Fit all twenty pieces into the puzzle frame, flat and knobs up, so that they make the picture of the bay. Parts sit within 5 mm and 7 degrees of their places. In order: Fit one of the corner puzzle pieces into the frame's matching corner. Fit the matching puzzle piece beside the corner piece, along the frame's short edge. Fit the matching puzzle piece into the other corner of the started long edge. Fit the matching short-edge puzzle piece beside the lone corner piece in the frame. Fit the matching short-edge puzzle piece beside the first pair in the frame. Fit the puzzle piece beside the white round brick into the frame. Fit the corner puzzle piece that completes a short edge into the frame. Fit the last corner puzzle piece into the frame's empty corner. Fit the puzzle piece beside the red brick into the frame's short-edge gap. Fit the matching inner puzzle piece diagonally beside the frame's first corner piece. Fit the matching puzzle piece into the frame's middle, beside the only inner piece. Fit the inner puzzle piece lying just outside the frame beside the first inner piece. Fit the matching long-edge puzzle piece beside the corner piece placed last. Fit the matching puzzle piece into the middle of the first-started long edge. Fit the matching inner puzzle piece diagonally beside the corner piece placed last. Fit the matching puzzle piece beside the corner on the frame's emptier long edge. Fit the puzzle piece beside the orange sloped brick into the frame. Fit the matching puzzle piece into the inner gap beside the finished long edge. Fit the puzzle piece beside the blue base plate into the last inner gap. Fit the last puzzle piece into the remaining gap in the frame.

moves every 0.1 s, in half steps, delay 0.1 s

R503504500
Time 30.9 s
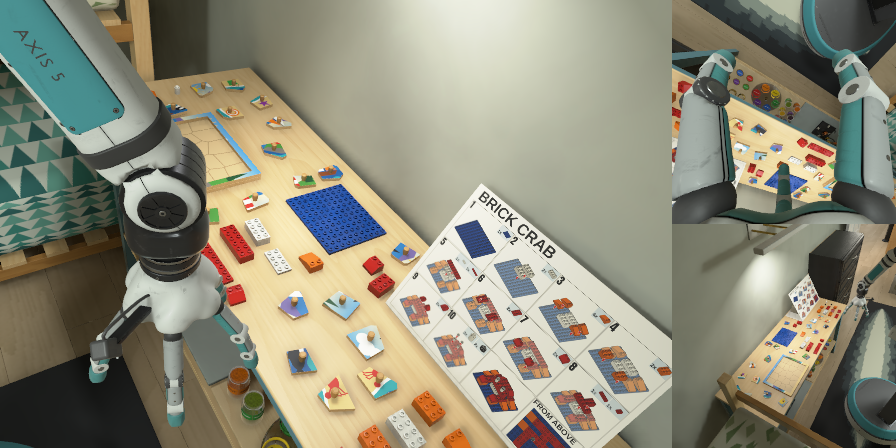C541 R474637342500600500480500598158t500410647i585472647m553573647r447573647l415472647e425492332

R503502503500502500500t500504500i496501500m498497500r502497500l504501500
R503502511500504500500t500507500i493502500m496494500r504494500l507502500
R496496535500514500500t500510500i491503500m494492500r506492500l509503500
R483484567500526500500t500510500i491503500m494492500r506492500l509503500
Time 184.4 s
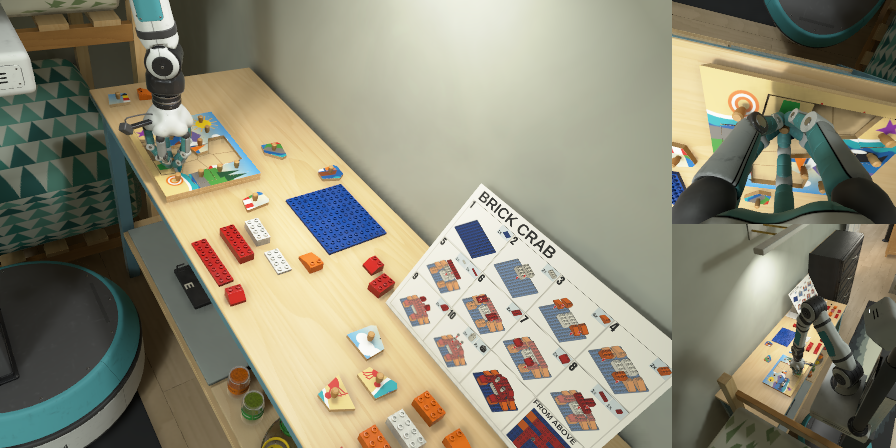C541 R433686497500600499515501599008t500491648i510498647m507511647r492512648l488497647e406527485

hold
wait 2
Rt500506497i491502496m494493495r507492495l507502496
R499502496501500501500t500501500i499500500m500499500r500499500l500501500
Rt500499500i501500500m501500500r500501500l499500500
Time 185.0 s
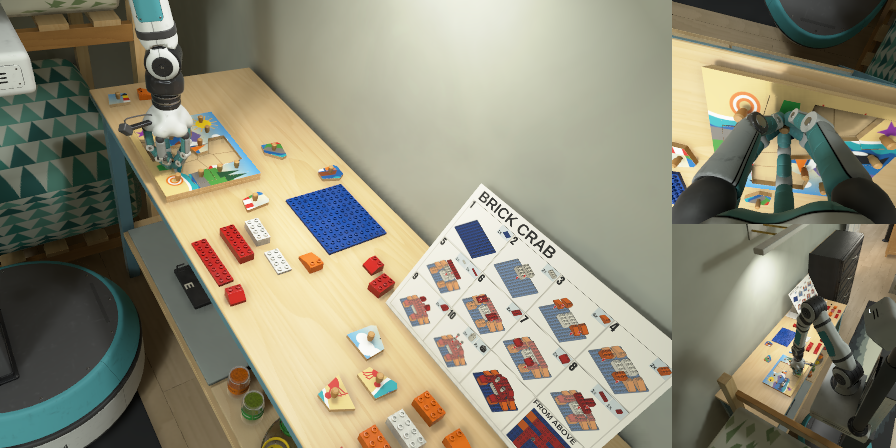C541 R433687497500600499514501599009t500491648i510497648m507511647r492512648l488497647e406527484

Rm500500499r500501499
Rt500499499i501500499m500500499l500500499
R500502497m501501499r500500499l499500499
Rt500495500i504498500m503504500r498503500l496498500
Rt500491500i507497500m505506500r496506499l492497500
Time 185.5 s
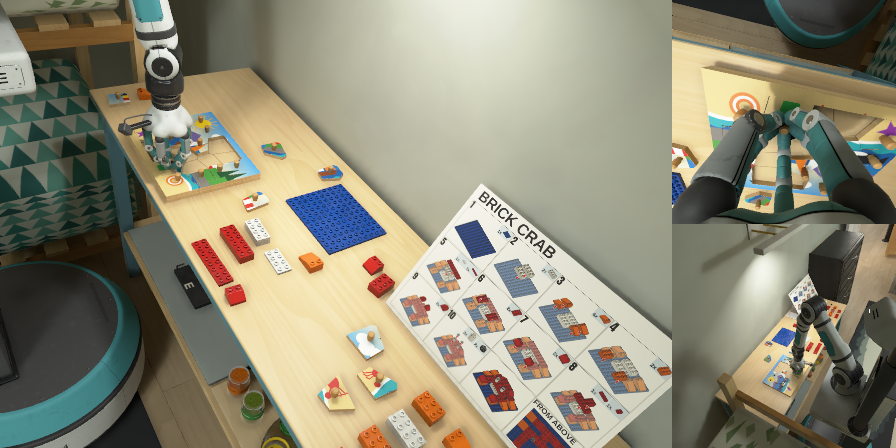C541 R433687497500600499515501599013t500489648i512497648m509513647r490514648l486496647e406527484

R501498496t500489499i509496499m506508500r494508499l490496500
R501490496t500489499i510496499m506508500r494508499l490496500
R501472496t500490499i511496499m507509500r494508500l489496500
R503456494501498501500t500492500i510497500m506507500r495507500l491497500
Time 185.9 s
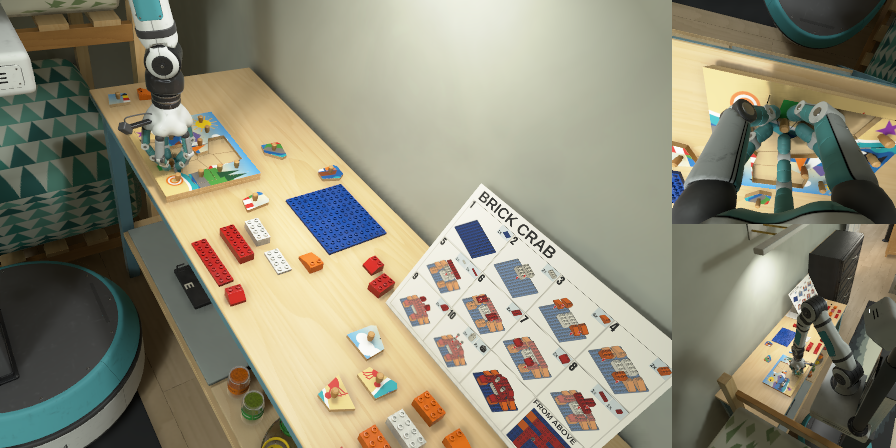C541 R433685497500600499514501599033t500477647i520494646m514520646r485521646l477493646e405526484

R518446487503492500500t500495500m503504500r497504500l495498500
R536446480503482500500m501501500r499501500l499500500
R563458466500470500500m499499500r501499500l501500500
R586472455500458500500
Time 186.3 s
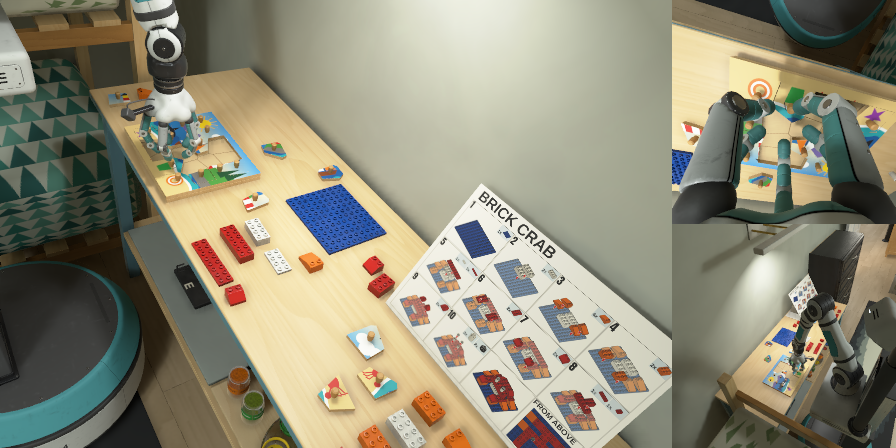C541 R437674495500600500508500600048t500469647i529491646m519526647r481527646l469490646e397519480

R598484450501452501500
R600488449501450501500
R590490453500456500500
R572492461499464499500
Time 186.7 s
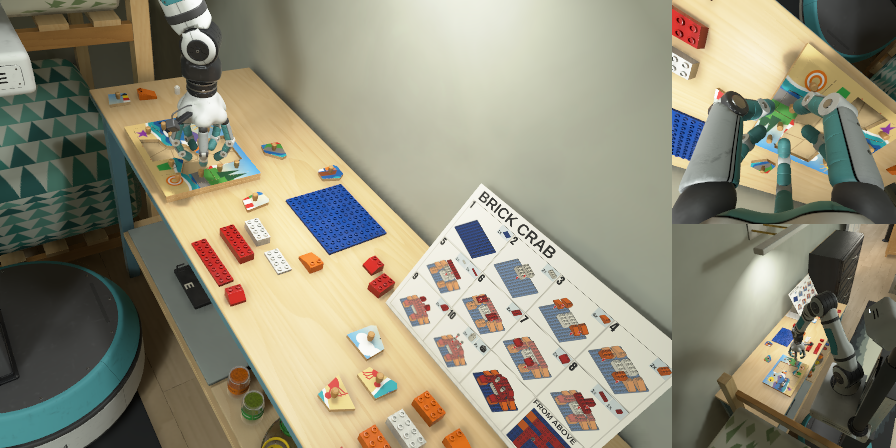C541 R459669484500600501470499595047t500469647i530491646m518525646r482526646l470490646e404523473

R545496474500476500500
R522498486500488500500
R508500494
hold
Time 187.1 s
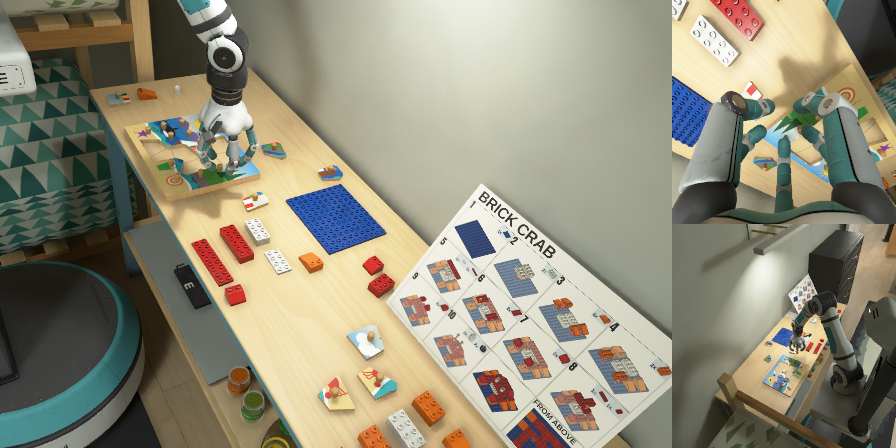C541 R467668480500600501456499590047t500469647i530491646m518525646r482526646l470490646e406525471

hold
hold
hold
R501504496
hold
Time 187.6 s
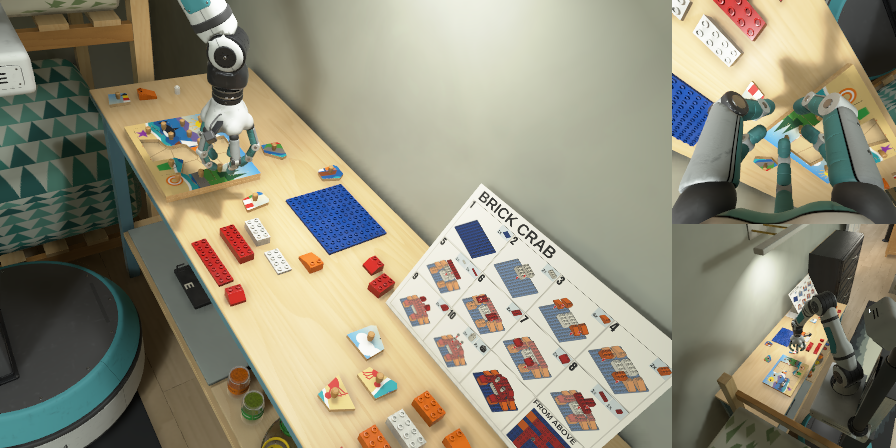C541 R467668480500600500456500590047t500469647i530491646m518525646r482526646l470490646e406525471

hold
hold
B500497500
B500489500
B500477500
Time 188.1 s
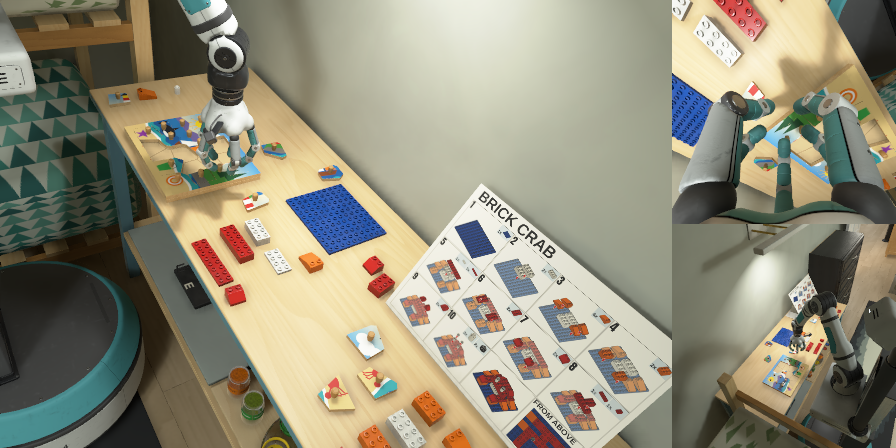C541 R468668480500600500456500590047t500469647i530491646m518525646r482526646l470490646e406525471

B500465500
B501455500
B501446500
B501440500
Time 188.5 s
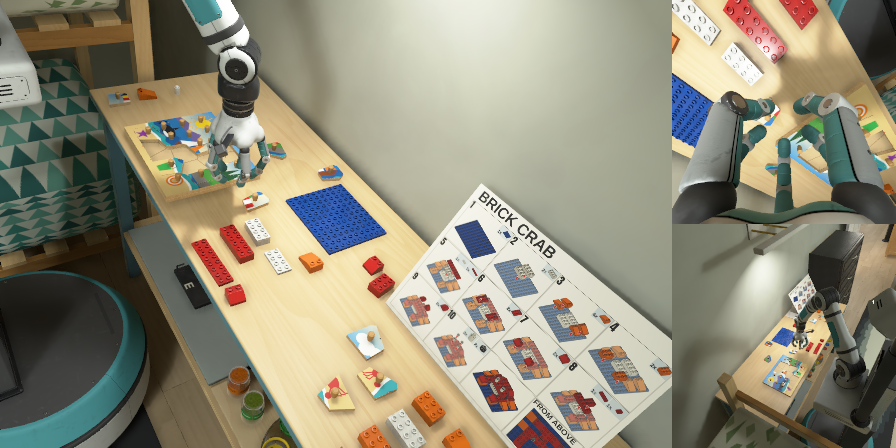C541 R476668468500600500456500590047t500469647i530491646m518525646r482526646l470490646e415525459

B501437500
B501435500
B500435500
B500432496
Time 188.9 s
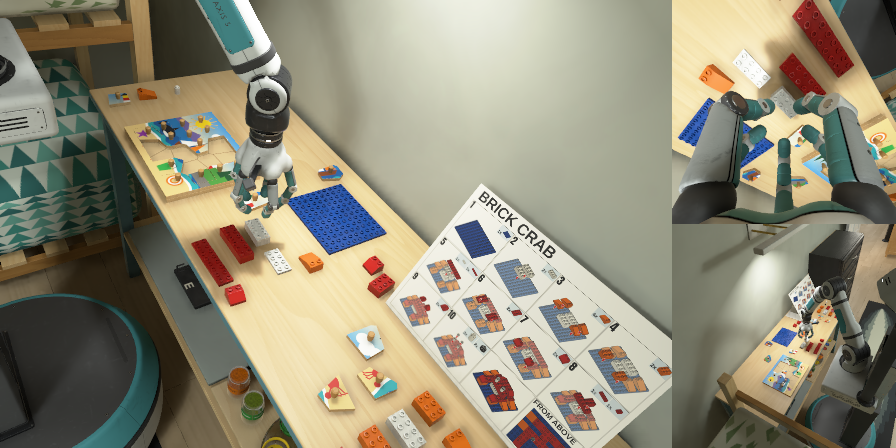C541 R493667442500600502456499590047t500469647i530491646m518525646r482526646l470490646e434525434

B501439499
B502451501
B501462502
B500473501
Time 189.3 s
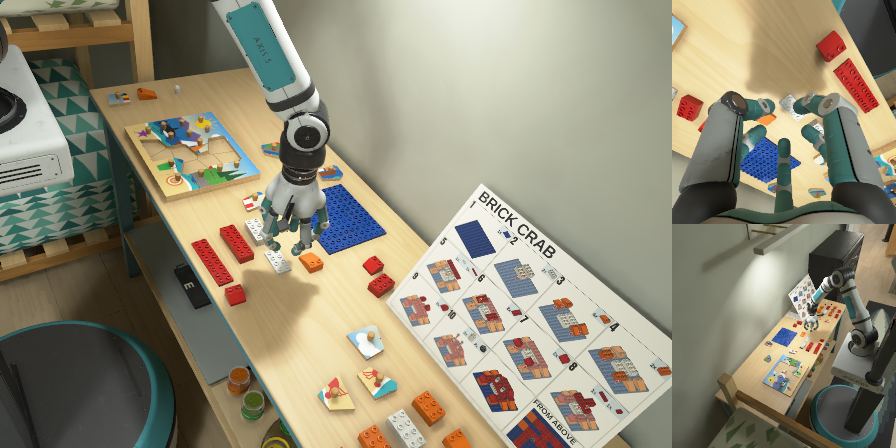C541 R507668425500600500456499590047t500469647i530491646m518525646r482526646l470490646e445526420

B499484500
hold
hold
hold
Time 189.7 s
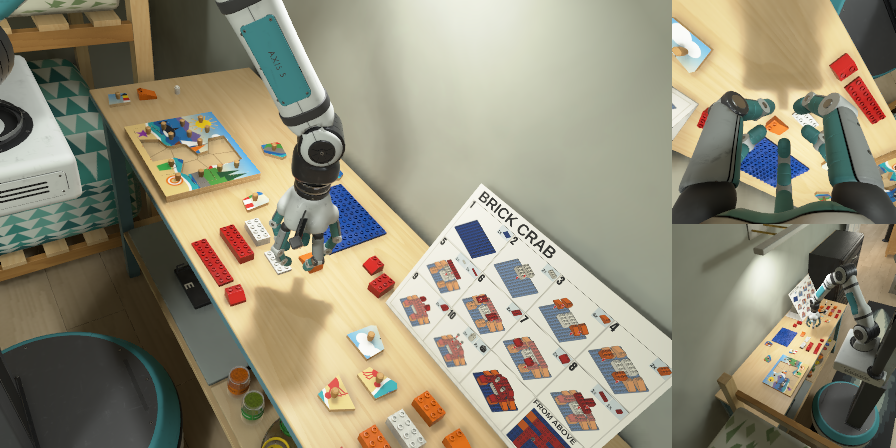C541 R511668418500600501456499590047t500469647i530491646m518525646r482526646l470490646e450525413

hold
hold
hold
R499502499
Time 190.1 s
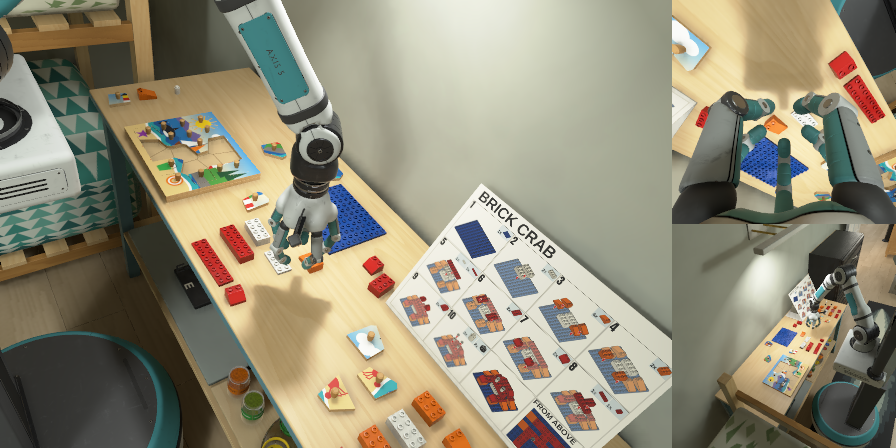C541 R511668418500600500456500590047t500469647i530491646m518525646r482526646l470490646e450526413

hold
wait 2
R506502497500498500500
R517504491500492500500
R544508481500480500500
